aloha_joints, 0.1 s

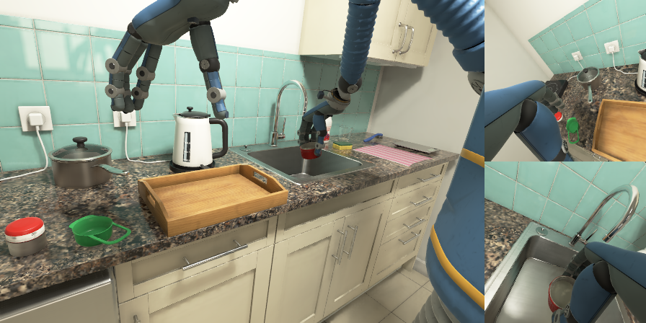R joints 132 -7 -43 133 -34 24 77, 458 -609 89, 0 5 -100, 49 -87 -4, 78, tips 27 22 198, 37 127 200, 7 126 200, -22 120 194. L joints 131 14 51 87 97 52 -111, 787 48 310, 0 0 -100, -100 0 0, 154, tips 26 17 196, 37 -167 199, 7 -168 200, -22 -169 194. Torso joints 344. Camera 560 548 380, 16 -93 -32, -98 -19 7
[2.291, 0.245, 0.890, 1.522, 1.695, 0.915, -1.932, 1.00, 0.026, 0.017, 0.196, 0.037, -0.167, 0.199, 0.007, -0.168, 0.200, -0.022, -0.169, 0.194, 2.300, -0.117, -0.751, 2.327, -0.593, 0.423, 1.343, 0.51, 0.027, 0.022, 0.198, 0.037, 0.127, 0.200, 0.007, 0.126, 0.200, -0.022, 0.120, 0.194, 0.344]

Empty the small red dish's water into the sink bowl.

[2.292, 0.245, 0.890, 1.523, 1.694, 0.914, -1.930, 1.00, 0.026, 0.017, 0.196, 0.037, -0.167, 0.199, 0.007, -0.168, 0.200, -0.022, -0.169, 0.194, 2.308, -0.194, -0.693, 2.250, -0.637, 0.156, 1.351, 0.42, 0.029, 0.054, 0.193, 0.036, 0.107, 0.197, 0.007, 0.113, 0.197, -0.022, 0.119, 0.194, 0.344]
